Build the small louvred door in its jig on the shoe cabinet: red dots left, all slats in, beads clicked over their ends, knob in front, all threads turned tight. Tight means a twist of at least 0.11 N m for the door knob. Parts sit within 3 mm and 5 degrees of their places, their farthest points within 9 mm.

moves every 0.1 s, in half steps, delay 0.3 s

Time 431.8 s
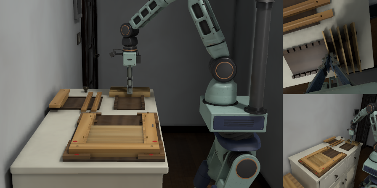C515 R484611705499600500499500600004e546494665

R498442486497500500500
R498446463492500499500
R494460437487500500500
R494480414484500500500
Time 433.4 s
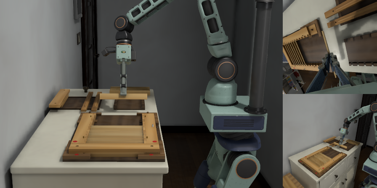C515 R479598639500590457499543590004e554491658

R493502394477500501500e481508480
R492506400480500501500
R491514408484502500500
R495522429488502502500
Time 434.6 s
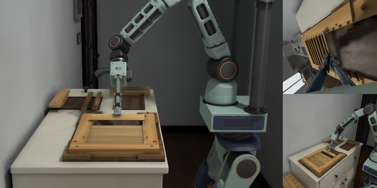C515 R477604596500576435499565576004e543495650

R502510493500502503500
R501514489
R499520483502498499500
R499524480500496497500
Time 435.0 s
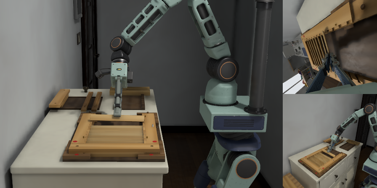C515 R477605595498576435499565576004e543495650

R499524480
R500518484
R501508492
hold
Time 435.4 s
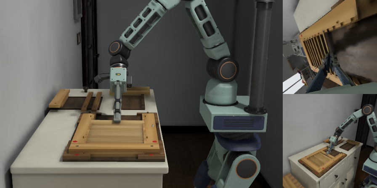C515 R476610591500576435499565576004e539498648

R500502500
hold
R500502500500500500510
R500502500500500500507
hold
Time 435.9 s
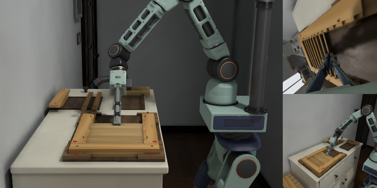C515 R477611590500576435499565576004e538498648

hold
hold
hold
R499492506
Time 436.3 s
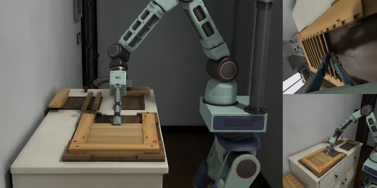C515 R477611590501576435499565576013e538498648

R498480517
R499464537
R502454556503500500500
R503460578510500499500
R505474597514500498500
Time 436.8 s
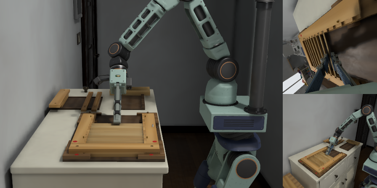C515 R476608593500576435499565576013e541496650

R506488607517500499500
R507496609518500500500
R509500607520500499500
R508500610520500499500
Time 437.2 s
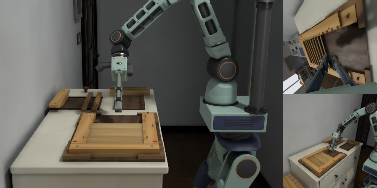C515 R477601611500581441499559581013e548493655

R508500610520500499500
R510500612521500501500
R508500610521498501500
R508500610523498499500
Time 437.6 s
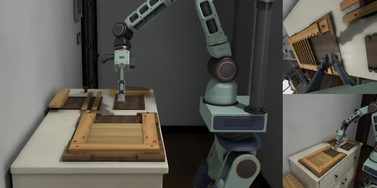C515 R479601635500588453499547588013e552491658

R506500610522500498500
R507500609520500499500
R507500611521500501500
R508500610521500501500
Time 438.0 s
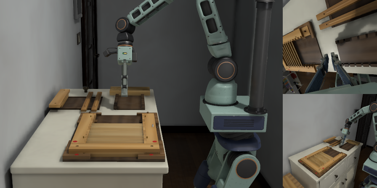C515 R481600660499594467499533594013e553491661

R508500610521500501500e490504503
R508500610521500501500
R508500603520500499500
R507504599520500499500
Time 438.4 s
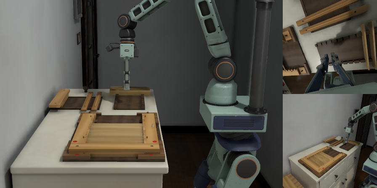C515 R483600684499598481499519598013e552491663

R506516579516500500500
R504524554511500501500
R502524530
R500520513
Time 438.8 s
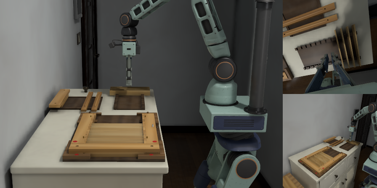C515 R484601706499600495499505600013e548493666

R501512502503500500500
hold
hold
R500500500
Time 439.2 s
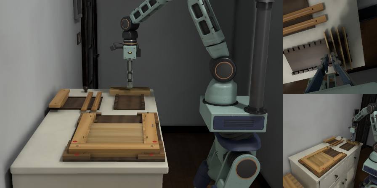C515 R484606712499600499499501600013e546494666

hold
R500506500
R500512500
R500520500
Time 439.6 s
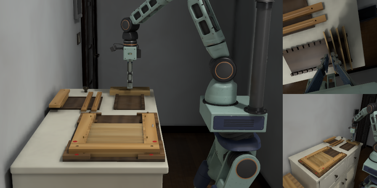C515 R484606712499600499499501600013e546494666

R500522500
R500518500
R500512500
hold
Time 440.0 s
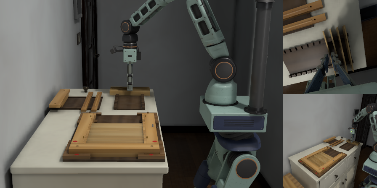C515 R484610712499600499499501600013e544495667

hold
R499500498500500500487
hold
hold
hold
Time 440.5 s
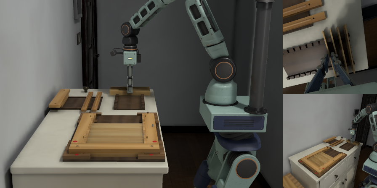C515 R484611712499600499499501600013e543495667

hold
hold
hold
hold
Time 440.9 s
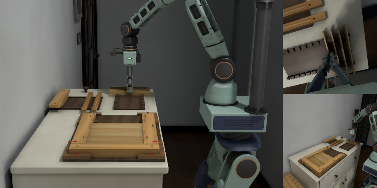C515 R484611712499600499499501600004e543495667

R502490499
R502476499
R501454494
R498440486497500500500
R496446464492500499500
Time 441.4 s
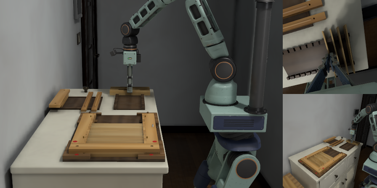C515 R484610712499600499499501600004e545494666

R494462437487500500500
R492480413483500498500
R492494397480500498500
R490502394479500499500
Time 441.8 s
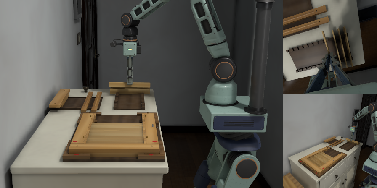C515 R484599706499600495499504600004e551492665

R491502393477500501500
R491502393477500501500
R491502393479500499500
R490502391479500499500
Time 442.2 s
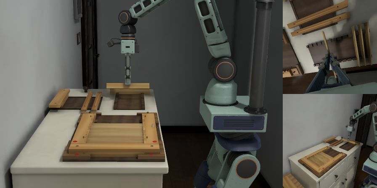C515 R482597684499598482499518598004e554491662

R490500391477500501500
R491500393477500501500
R491502396479500499500
R490502394479500499500
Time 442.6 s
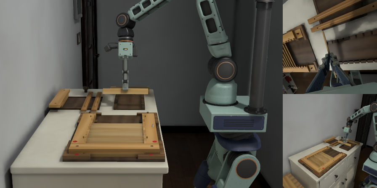C515 R480598660500594466499534594004e554490660

R491502393477500501500
R493500394477500501500
R491502396479500499500
R492508400480500501500e478508480
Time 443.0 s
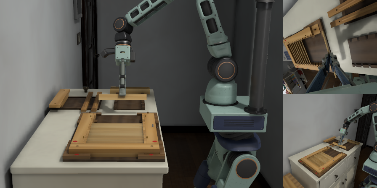C515 R478598636500588452499548588004e552491658

R493514407483500501500
R495520426487500500500
R496526446
R497522469496502501500
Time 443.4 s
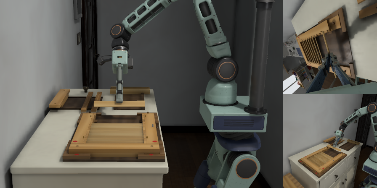C515 R477599613501579439499561579004e547493654

R500516482
hold
hold
hold
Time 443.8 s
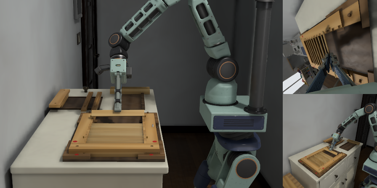C515 R476604603500576435499565576004e543495652

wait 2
R502504499500500503500
R500506497500502503500
R501510494
R501512489
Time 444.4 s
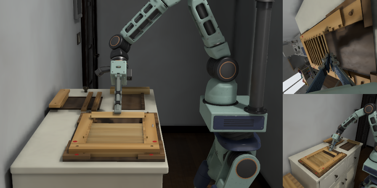C515 R476604602500576435499565576004e543495652

R502520483500498500500
R501526479500496497500
R497524481
R498518486
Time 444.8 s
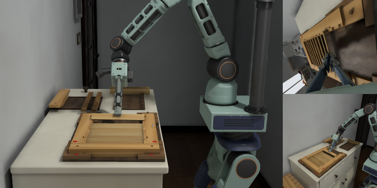C515 R477607601499576435499565576004e542496651

R499510493
hold
hold
R500500500500500500510
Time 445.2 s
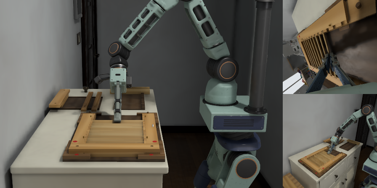C515 R476611597501576435499565576004e538498650

R500500500500500500507
hold
hold
hold
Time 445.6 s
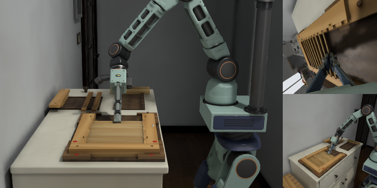C515 R476611597500576435499565576013e538498650

hold
R501492507
R501480517
R501464536
R501454554503500500500
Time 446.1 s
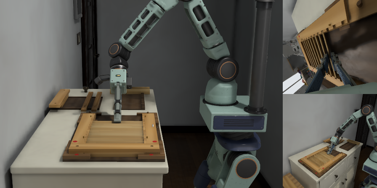C515 R476611597501576435499565576013e539497650

R503460578510498499500
R505474597514500498500
R506488607517500499500
R506496610518500500500
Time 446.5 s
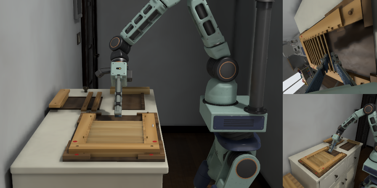C515 R477603606500577436499564577013e545494654

R507500609520500499500
R508500610520500499500
R508500610521498501500
R507500609521498501500
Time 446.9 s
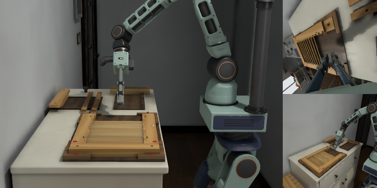C515 R478600630500584447499553584013e550492658

R507500609520500499500
R507500609520500499500
R508500610521500501500
R507500609521500501500
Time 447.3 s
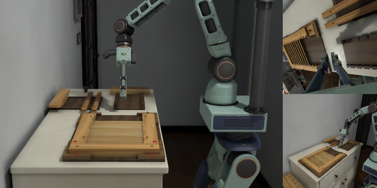C515 R480600654500592460499540592013e552491661

R507500611523500499500
R507500609523500499500e488506505
R508500610521500501500
R507500606521500501500
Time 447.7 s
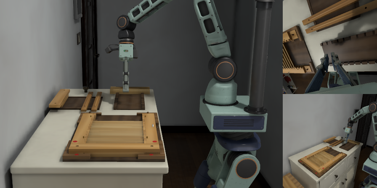C515 R482600678499597474499526597013e551491664

R507502606520500499500
R507504599518500500500
R506514576514500501500
R505524553511500501500
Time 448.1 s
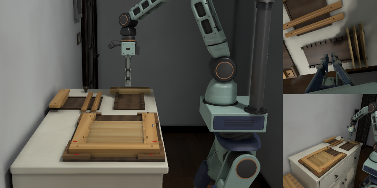C515 R483600702499599489499511599013e548493666

R502526530
R499520511503500500500
R501512502503500500500
R502504499
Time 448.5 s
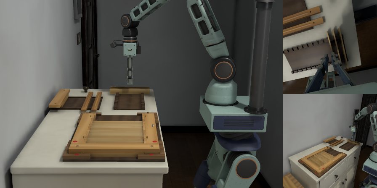C515 R484604718499600498499502600013e544495669

hold
hold
R499506498
R499512498
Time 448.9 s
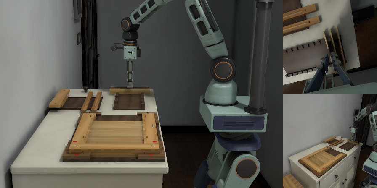C515 R484606718499600500499500600013e544495668

R500518500
R501522502
R500520500
R500514500
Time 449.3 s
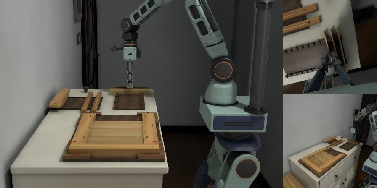C515 R484608718499600500499500600013e543496669

hold
hold
R500500500500500500487
hold
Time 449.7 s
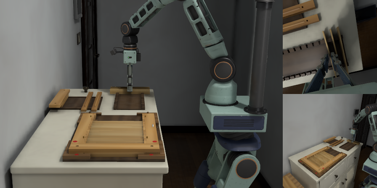C515 R484612718499600500499500600013e541496669

hold
hold
hold
hold
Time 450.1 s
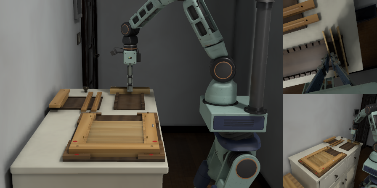C515 R484612718499600500499500600005e541496669

hold
hold
R500488500
R500474500
R501454494
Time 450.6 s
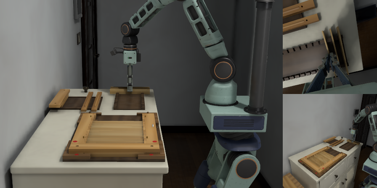C515 R484612718499600500499500600004e541496669

R500442484497500500500
R496446461493500501500
R494462437487500500500
R494482414483500498500
